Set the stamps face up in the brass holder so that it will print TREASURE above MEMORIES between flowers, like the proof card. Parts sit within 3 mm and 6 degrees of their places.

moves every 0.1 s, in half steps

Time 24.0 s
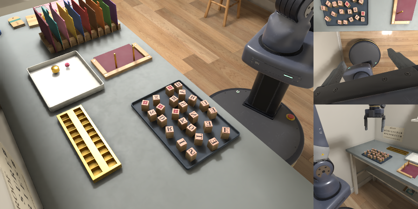C546 R538569422499600500421499562110e611511463

hold
R500504500
R500514500e500514500
R500526502e500530500
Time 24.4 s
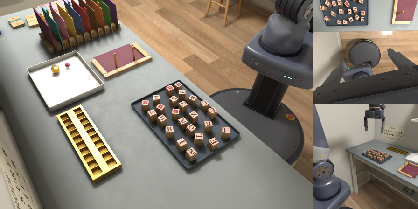C546 R538572422499600500421499562110e611512463

R500538502e500540500
R500550500e500542500
R500552500e500542500
R500546500e500542500
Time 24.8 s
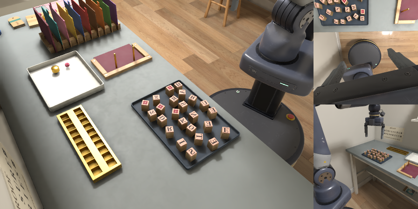C546 R538582422499600500421499562110e611521463

R500538502e502540500
R500538502e502540500
R500538500e500540500
R500538500e500540500
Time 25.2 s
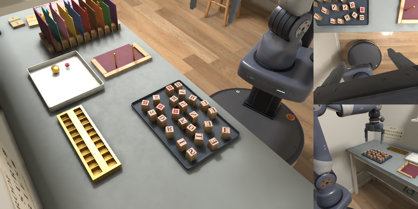C546 R538591422499600500421499562110e611530463

R500540500e500540500
R500540502e500540500
R502538500e500540500
R502536500e500540500
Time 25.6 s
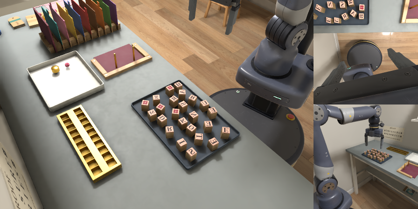C546 R538600422499600500421499562110e611539463

R500532500e500540500
R500522502e500536500
hold
hold
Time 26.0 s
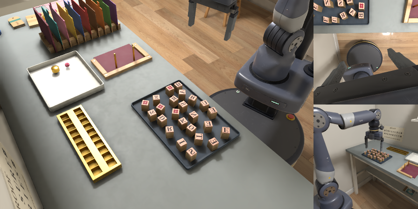C546 R538603422499600500421499562110e611546463

hold
hold
hold
R500500500 B502500499
B509499494
